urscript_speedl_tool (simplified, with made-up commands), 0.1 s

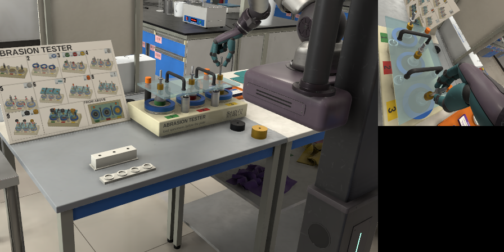R 145 384 1552, -3 100 -1, -99 -3 12, 10, tips 15 34 124, 24 59 125, 6 59 125, -10 43 56, -22 42 51. Base. Camera 584, 2 39 92, 100 -6 0

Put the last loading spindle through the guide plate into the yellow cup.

speedl(in_tool([0.000, 0.003, 0.035, 0.00, 0.00, 0.00]), a=5)
rq_move(255)
set_thumb([0.000, 0.000, 0.000])
set_index([0.000, 0.000, 0.000])
set_middle([0.000, 0.000, 0.000])
set_ring([0.000, 0.000, 0.000])
set_little([0.000, 0.000, 0.000])
set_base([0.000, 0.000, 0.00])
